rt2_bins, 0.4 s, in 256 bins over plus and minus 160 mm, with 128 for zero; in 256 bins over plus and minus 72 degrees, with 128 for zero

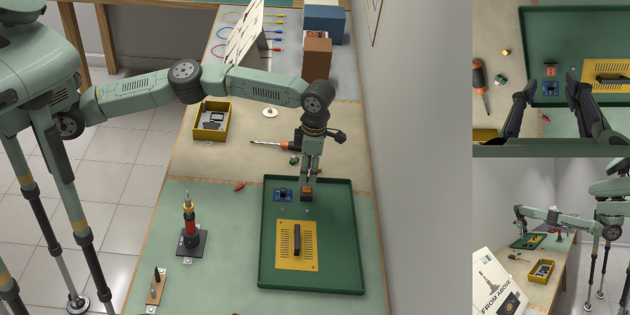R 571 -594 110, 0 0 -100, -82 -58 0, 52. Base. Camera -290 -1069 1038, 56 48 -67, 65 -76 0

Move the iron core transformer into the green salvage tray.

0 110 153 169 128 128 128 145 128 128 128
